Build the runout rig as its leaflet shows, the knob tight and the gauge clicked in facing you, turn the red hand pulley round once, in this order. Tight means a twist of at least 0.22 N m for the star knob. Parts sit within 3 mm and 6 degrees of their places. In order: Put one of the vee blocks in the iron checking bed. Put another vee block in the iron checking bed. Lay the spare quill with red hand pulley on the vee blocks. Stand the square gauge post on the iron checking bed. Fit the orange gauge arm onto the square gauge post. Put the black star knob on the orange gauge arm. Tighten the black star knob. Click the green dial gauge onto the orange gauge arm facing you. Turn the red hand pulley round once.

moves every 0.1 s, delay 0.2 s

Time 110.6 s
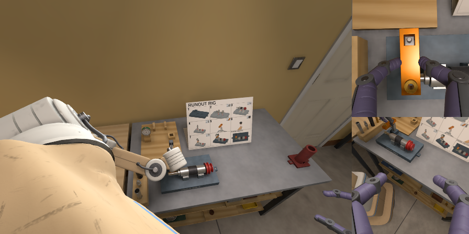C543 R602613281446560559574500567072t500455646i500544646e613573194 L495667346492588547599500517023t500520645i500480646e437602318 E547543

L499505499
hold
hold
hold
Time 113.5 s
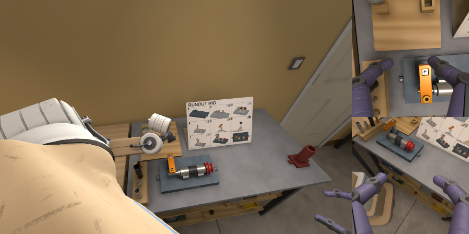C543 R602612281446560559574500567072t500455646i500544646e613573195 L482646365495592538599500513053t500535646i500466646e431601316 E547543

L466466552495501501500
L466465552495501500500
L466465551494502500500
L466466551494502500500
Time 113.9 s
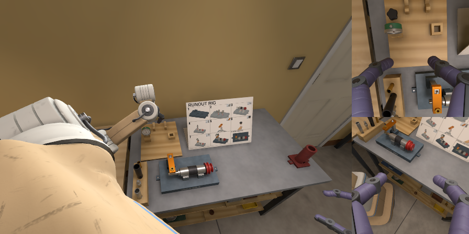C543 R602612281446560559574500567072t500455646i500544646e613573194 L468633387496595531599500511053t500535646i500466646e438601320 E547543

L467466549495501500500
L471469544496501500500
L477474535497501500500
L484482523498501500500
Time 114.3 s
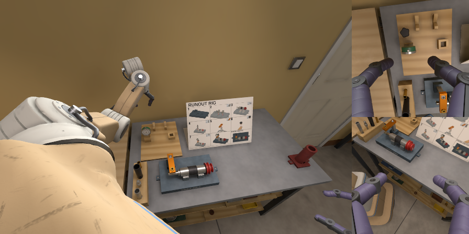C544 R601612281446560559574500567072t500455646i500544646e613573194 L455621407498598522600500509053t500535646i500466646e447590334 E547543

L491489511
hold
hold
hold
